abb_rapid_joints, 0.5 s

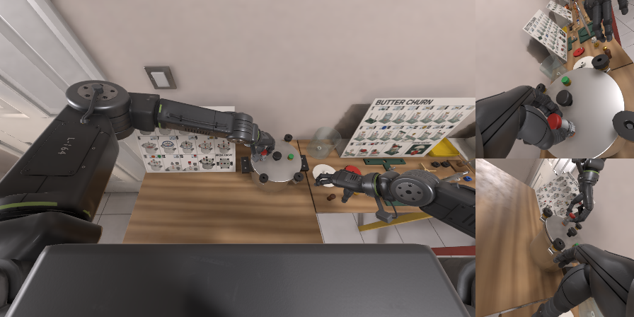R joints 90 105 -121 134 85 -33 -27, 307 -311 172, 0 0 -100, 66 75 1, 81, tips 12 -8 104, 20 86 105, 5 86 106, -9 33 56, -18 32 50. L joints 87 16 -108 102 56 -41 44, 450 -98 185, 0 0 -100, -51 86 0, 16, tips 13 -26 104, 20 -53 105, 5 -55 105, -9 -36 47, -18 -35 43. Torso joints 873. Base. Head 0 58. Camera 122 -3 679, 53 0 -85, 0 -100 0
T_ROB_R: MoveAbsJ [90.0,105.5,-121.0,134.0,84.5,-33.1,-27.2], vmax, fine, tool0;
T_ROB_R: g_MoveTo 80.6;
T_ROB_R: Set_thumb [12.1,-7.8,104.1];
T_ROB_R: Set_index [19.9,86.1,105.0];
T_ROB_R: Set_middle [5.1,85.7,105.6];
T_ROB_R: Set_ring [-8.7,33.4,55.5];
T_ROB_R: Set_little [-18.1,32.5,49.8];
T_ROB_L: MoveAbsJ [86.7,16.1,-108.4,102.4,56.3,-41.2,43.8], vmax, fine, tool0;
T_ROB_L: g_MoveTo 16.1;
T_ROB_L: Set_thumb [13.4,-25.6,103.9];
T_ROB_L: Set_index [19.8,-53.5,105.0];
T_ROB_L: Set_middle [5.3,-55.0,104.8];
T_ROB_L: Set_ring [-8.5,-36.0,46.9];
T_ROB_L: Set_little [-18.4,-35.4,42.7];
Set_torso [873.0];
Set_base [0.0,0.0,0.0];
Set_head [-0.1,58.0];

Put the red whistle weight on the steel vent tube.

T_ROB_R: MoveAbsJ [90.0,105.4,-121.1,134.0,84.5,-33.1,-27.2], vmax, fine, tool0;
T_ROB_R: Set_thumb [12.1,-7.9,104.3];
T_ROB_R: Set_middle [5.1,85.9,105.6];
T_ROB_R: Set_ring [-8.8,33.4,55.6];
T_ROB_R: Set_little [-17.9,32.4,49.7];
T_ROB_L: MoveAbsJ [86.1,15.9,-108.6,101.9,55.7,-40.9,43.9], vmax, fine, tool0;
T_ROB_L: g_MoveTo 2.7;
T_ROB_L: Set_thumb [13.4,-27.0,103.4];
T_ROB_L: Set_index [19.8,-53.0,105.0];
T_ROB_L: Set_middle [5.3,-54.1,104.3];
T_ROB_L: Set_ring [-8.6,-36.1,46.6];
T_ROB_L: Set_little [-18.1,-35.5,42.8];
Set_base [0.0,0.1,0.0];
